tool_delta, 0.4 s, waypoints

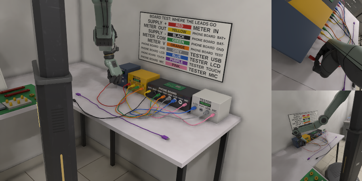R -130 605 1608, -25 93 26, 67 36 -65, 0, tips 22 44 129, 25 62 131, 8 54 76, -13 51 68. Base. Camera 643, 1 38 93, 100 -3 0

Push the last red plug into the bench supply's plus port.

R511499499500496498501t501508496i501493496m500500501r500500500 B500500500
